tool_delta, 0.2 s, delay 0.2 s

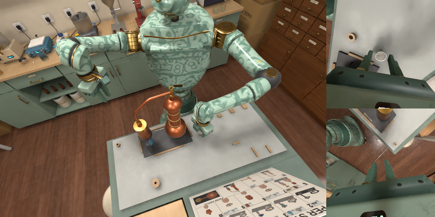R -309 459 390, -1 100 1, -30 0 -95, 22. L 107 754 335, 0 100 0, 53 0 -85, 44. Base. Camera 804, -11 83 55, 99 13 0

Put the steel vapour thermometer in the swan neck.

R500500500 L500500501500500500474 B500500500
